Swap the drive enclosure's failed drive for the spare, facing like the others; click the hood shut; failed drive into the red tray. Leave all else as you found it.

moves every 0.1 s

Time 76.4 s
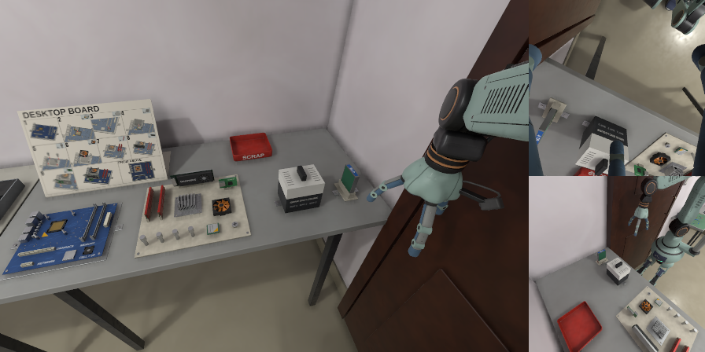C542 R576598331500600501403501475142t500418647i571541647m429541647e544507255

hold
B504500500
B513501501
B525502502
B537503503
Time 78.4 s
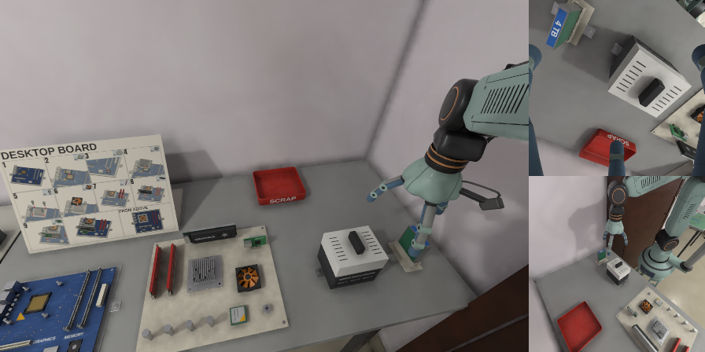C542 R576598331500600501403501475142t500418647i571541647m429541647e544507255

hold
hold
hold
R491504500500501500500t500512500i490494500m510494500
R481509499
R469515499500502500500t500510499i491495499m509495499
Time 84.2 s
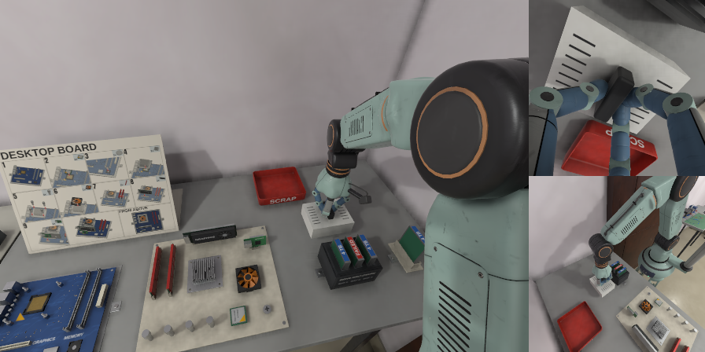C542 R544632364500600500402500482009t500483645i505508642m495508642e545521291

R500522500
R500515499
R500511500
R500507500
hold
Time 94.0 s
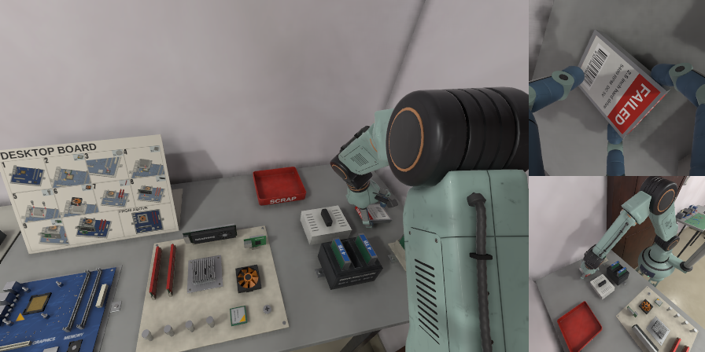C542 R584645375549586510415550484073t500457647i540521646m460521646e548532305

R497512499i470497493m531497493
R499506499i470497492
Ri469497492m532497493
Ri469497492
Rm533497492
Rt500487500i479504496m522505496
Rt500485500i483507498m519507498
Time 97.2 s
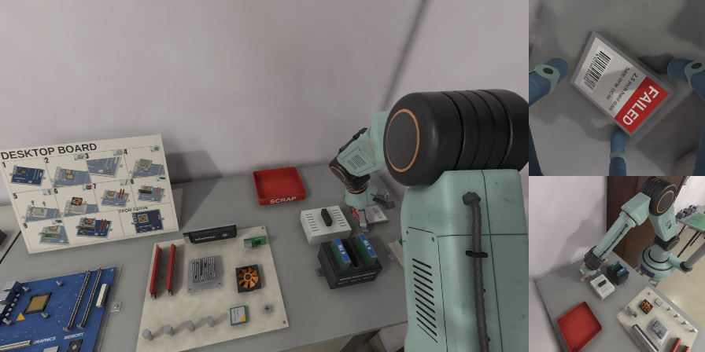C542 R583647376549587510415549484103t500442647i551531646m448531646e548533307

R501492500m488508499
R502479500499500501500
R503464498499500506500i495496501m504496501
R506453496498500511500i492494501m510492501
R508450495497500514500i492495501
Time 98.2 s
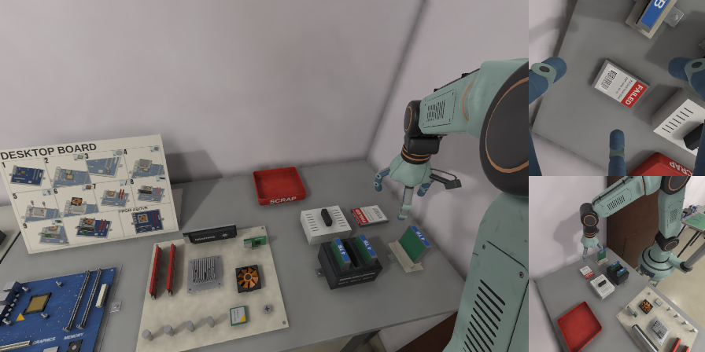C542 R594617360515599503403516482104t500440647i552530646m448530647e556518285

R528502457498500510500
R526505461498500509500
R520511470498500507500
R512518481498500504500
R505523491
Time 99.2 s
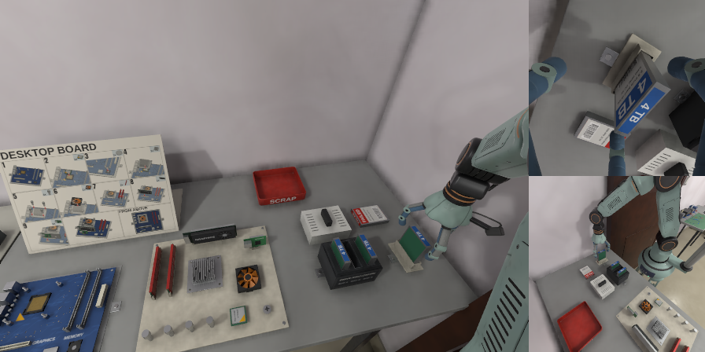C542 R606630341500600500402500482104t500440647i552530647m448530647e563518284

hold
R500500499
Rt500505500i495497500m504497500
Rt500511500i489494500m509494500
Ri489494500m509494500
Rt500507500i490494500m510495500
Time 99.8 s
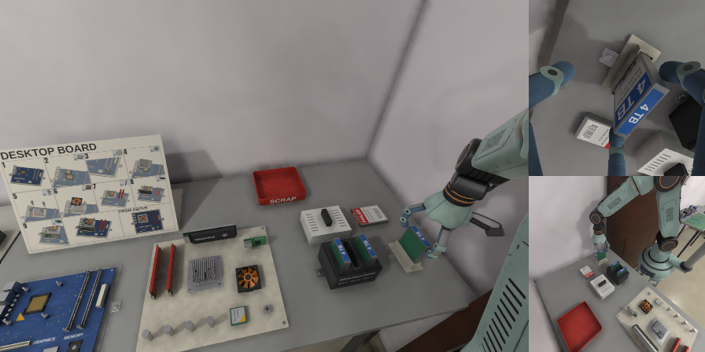C542 R606630341500600500402500482086t500449647i544525647m455526647e563518284

Rt500504500i500499500m504498500
Rt500504500i501501500m504498500
Rt500504500m500501500
Rt500503499i494497499m505497499
Rt500514497i479488496m520489495
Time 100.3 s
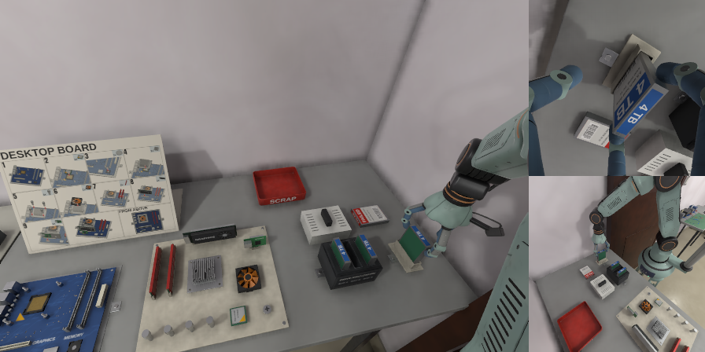C542 R606630341500600500402500482078t500456647i542524646m459524647e563518284

Rt500525493i465480489m534481488
Rt500524492i464481486m536482486
R501499500t500488503i497503501m502503501
Ri498505501m503507501
Rm504508501
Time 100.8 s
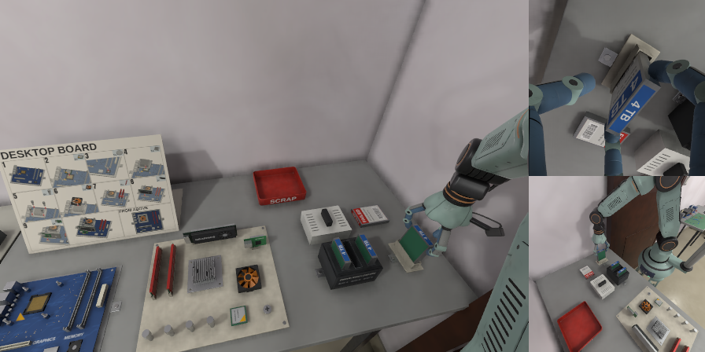C542 R606630341500600500402500482064t500468644i541517647m459517647e563518284

Ri495504500
Ri493504499m506503499
Rm507502499
Ri492501499m508500499
Ri492499499m509499499
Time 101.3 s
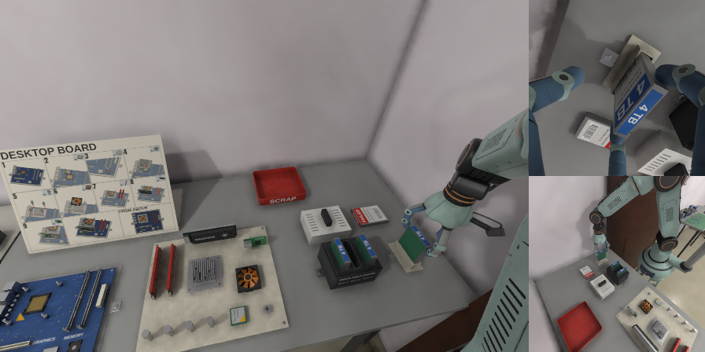C542 R606630341500600500402500482076t500457647i541525647m459525647e563518284

Ri491498499m509498499
Ri490497499m510497499
hold
R500499500i489496499m511496498
R500492500i488496499m512496498
R500482500i488496498
R500472500i487496498m513497498
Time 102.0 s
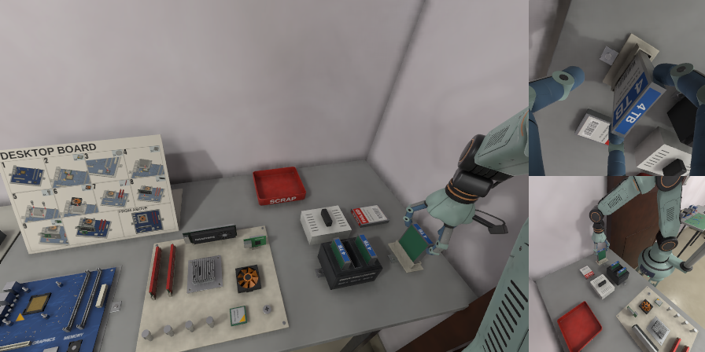C542 R606627341500600500402500482075t500457647i541523647m459523647e562517282

R500464500m514497498
R498457500i486497498
R494454500i485497498m515496498
R481457497
R467467494i484497497m516496497
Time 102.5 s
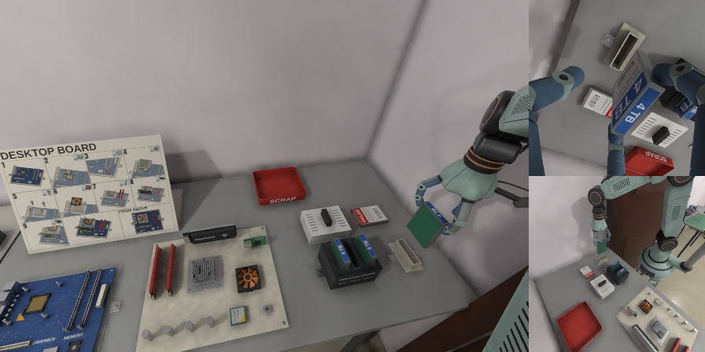C542 R602605340501600500402501482074t500457647i540522647m460522647e555512273

R456481491m517497497
R450492490i483497497
R450498490m518497497
R449500491i482497497
R449500491m519497497
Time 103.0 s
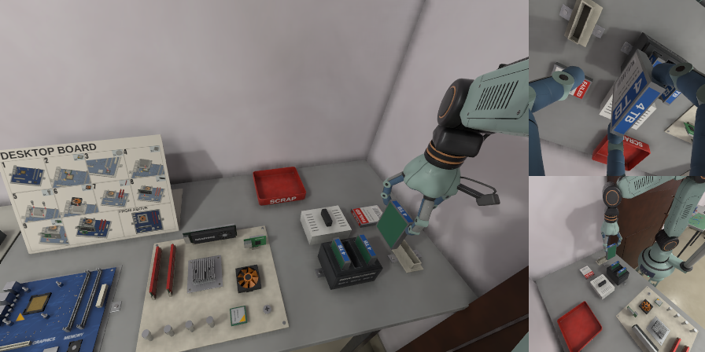C542 R576600335501600500402501482074t500457647i540522647m460521647e546508259

R452502491i481496497
R466511493i480496496m520497496
R480520496
R491522499i479496496m521497496
R497517500
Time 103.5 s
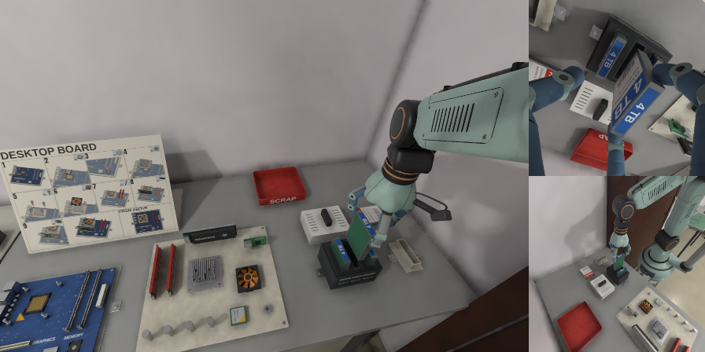C542 R560607332501600500402501482073t500457647i540522647m460521647e545507255

R500509499i478496496m522497496
Rm523497496
Ri477496495
Rm524497495
Ri476496495
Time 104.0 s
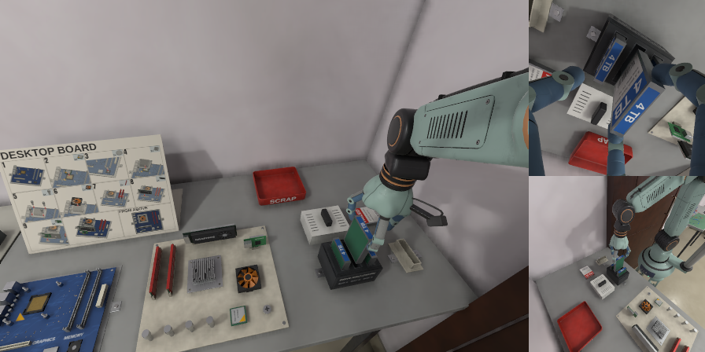C542 R560609332500600500402500482073t500457647i540522647m460521647e545507256

hold
R500500500i475496495m525497495
R499503500500500499500
R499506500501499497500i474496494m526497494
R499509500
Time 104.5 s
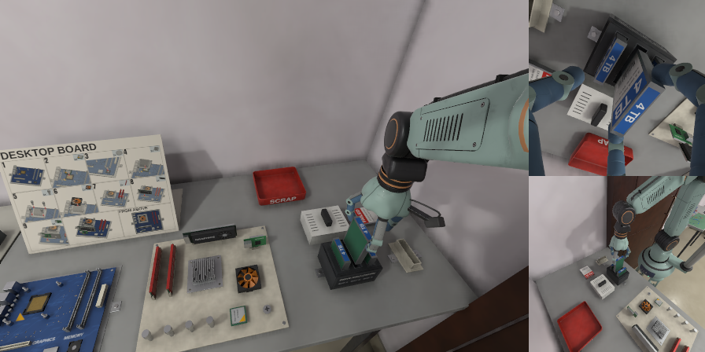C542 R559611332503600501402503481073t500457647i540522647m460522647e545507256

R499511499i473496494m527497494
R500513499
R500516500m527497494
R500522500i472496493m528497493
R500527501i471495493
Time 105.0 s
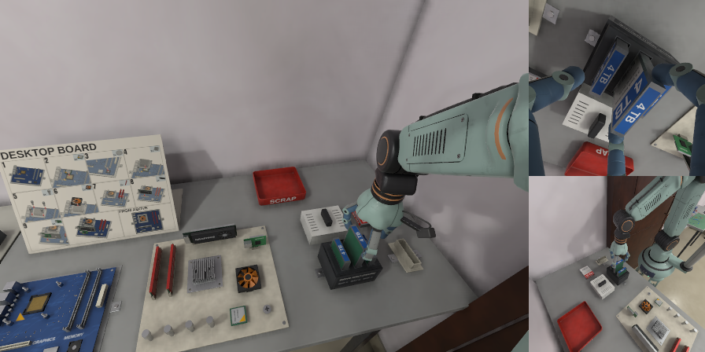C542 R559620332503600501402503481073t500457647i540522647m460522647e546508261

R500525500m529496493
R500519500500501500500
R500513500i470495493m530496493
R500510500500500500500i469495492
R500505500m530496492
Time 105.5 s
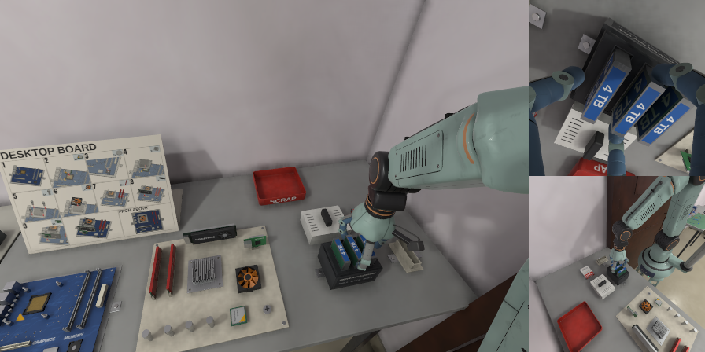C542 R559629332503600500402503482073t500457647i540522647m460522647e547510268

Rm531496492
Ri468495492
hold
Rt500494500i472498493m527498493
Rt500485500i480503497m519504497
Ri482505497m517505497
Ri484505498m515506498
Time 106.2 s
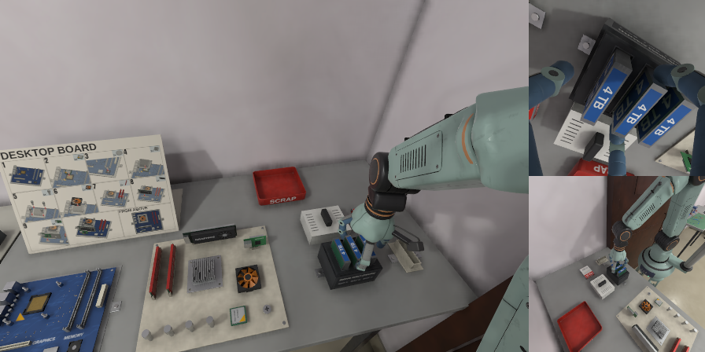C542 R559630333503600501402503482081t500447647i540524647m460523647e547510268

Ri486505498m513506498
Ri488505499m511506499
Ri489505499m510506499
Ri491505499m508507499
Ri493506499m506507499
Ri495506500m504506500
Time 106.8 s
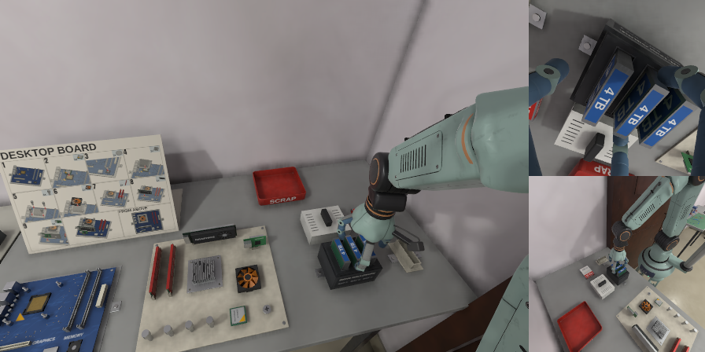C542 R560630333503600501402503481089t500443647i541528646m459530646e547510268

Ri496505500m503506500
Ri497505500m502506500
Ri498505499m499501500
Ri504500500m492497500
Ri509497500m490496500
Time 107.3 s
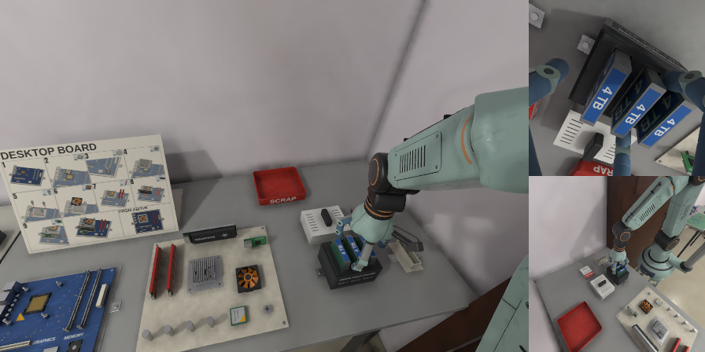C542 R559630332503600501402503481094t500442647i541534646m456533647e547510268

Ri510495500m492496500
Rm495497500
Ri504498500
R500499500
R500493500
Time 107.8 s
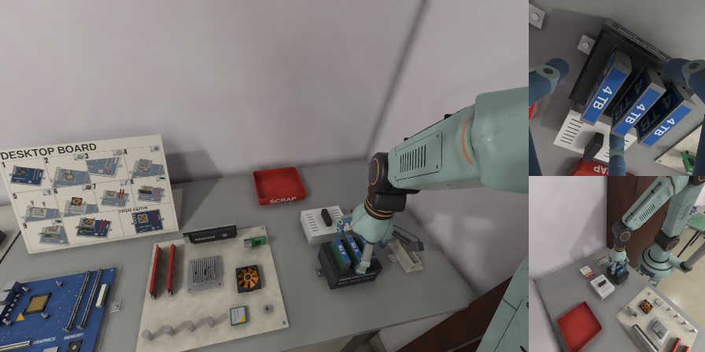C542 R559629332503600500402503482099t500442647i550529646m450529647e547510268

R500485501t500505500i496497500m504498500
R499473502500500502500t500513500i489494500m510494500
R497466505500500503500t500511500i489494500m510494500
R490475520t500507500i489494500m510494500
R482490536499500501500t500511500i490494500m510494500
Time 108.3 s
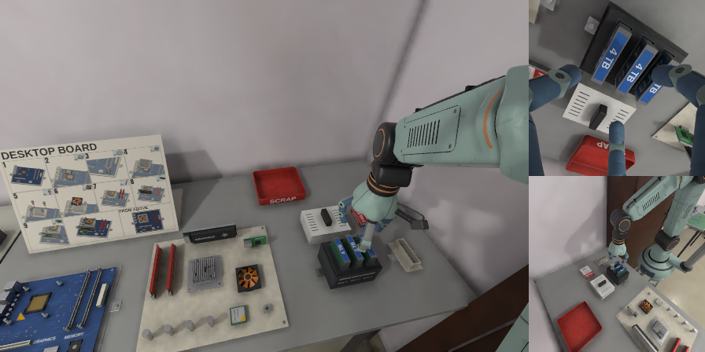C542 R556617339500600501402501482072t500455647i537522647m462522647e546509263

R478500545t500503500i497498500m503498500
R478503546t500515497i482490495m518490495
R478505544t500505500i496498500m505498500
R479509541t500505499i494497499m506497499
R485520530t500498501i504502502m496502502
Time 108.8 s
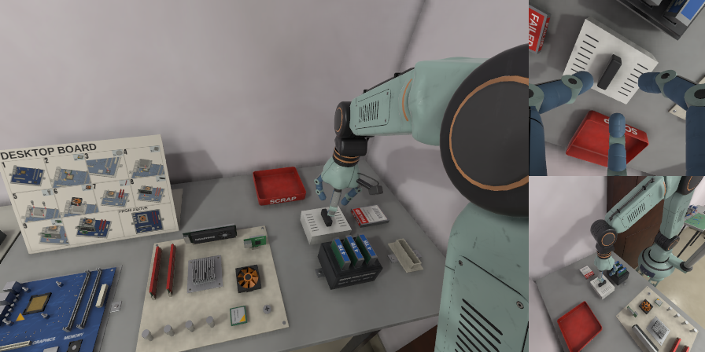C542 R545620362500600499402500482048t500467646i527516645m473516645e545517283

R492531516
R497529505
R500520501
R500510500
R500503500
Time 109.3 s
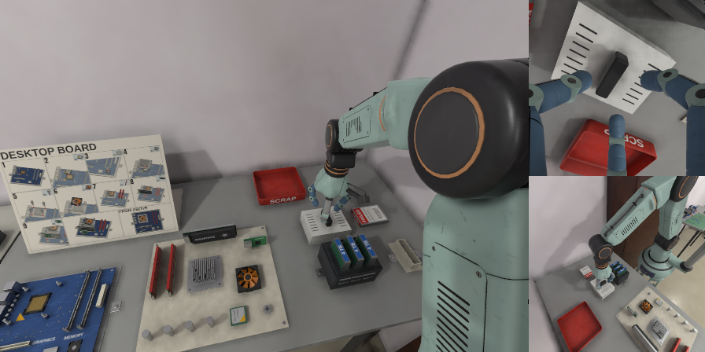C542 R543631364500600500402500482053t500465646i529517647m470517647e544521291

hold
hold
R501508499
R502516499
R503519499
R502517500
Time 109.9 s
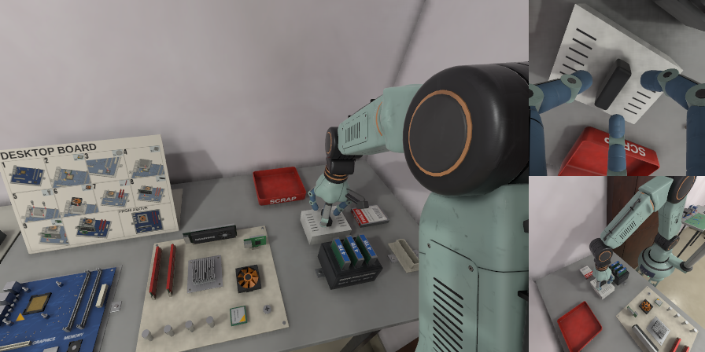C542 R544636364500600500402500482053t500465646i529517647m470517647e545523294

R501510499
R500503500
R500500500
Rt500506500i495497500m505497500
Rt500512500i490494500m510494500
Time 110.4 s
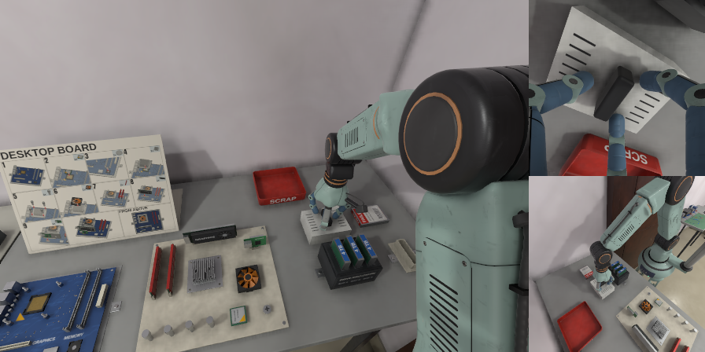C542 R544639364500600500402500482047t500469646i527516647m472516647e545524295

Rt500512500i490494500m511494500
Rt500512500i489494500m511494500
Rt500506500i495497500m506497500
Rt500509496i488493494m512493494
Rt500521488i473484482m526484482
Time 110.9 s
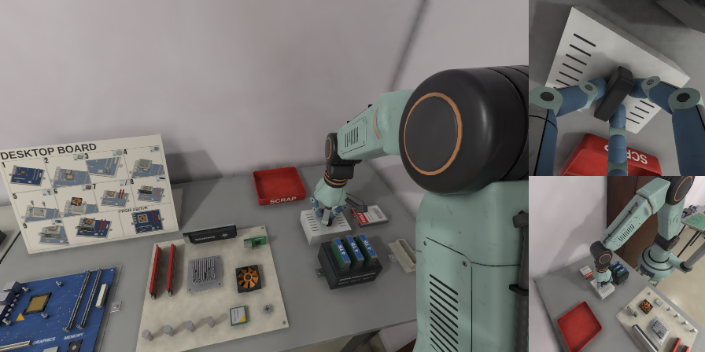C542 R544639364500600500402500482018t500482646i513509645m487509645e545524295

Rt500532478i464478467m536478467
Rt500533477i470478471m530479471
Rt500534477i475478475m525478476
Rt500532478i472478471m527479472
hold
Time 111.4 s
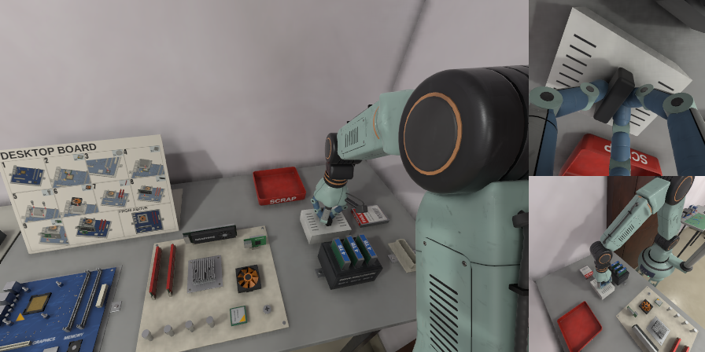C542 R544639364500600500402500482009t500483645i505509642m495509642e545524295

hold
R500492500
R500482500
R500470500
R500461500
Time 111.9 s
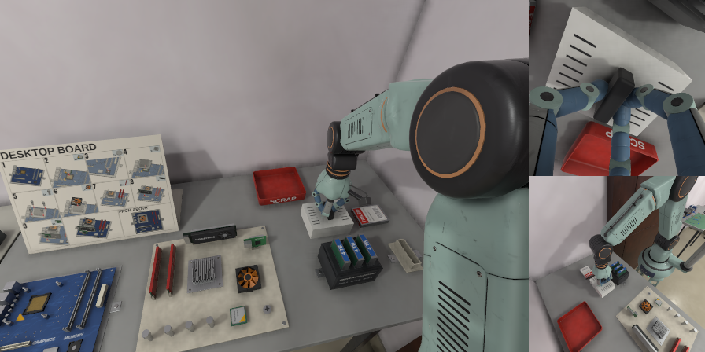C542 R544629364500600500402500482009t500483645i505509642m495509642e545521291

R500455500
R500452499
R503457488
R507466475500500499500
R510480463
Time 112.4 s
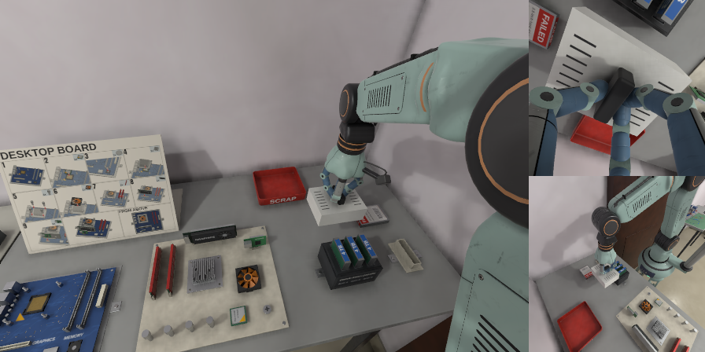C542 R546609359500600501402500482009t500483645i505509642m495509642e545514278

R512493455500500499500
R513499453
R513501454499500499500
R510505462499500499500
R507510472
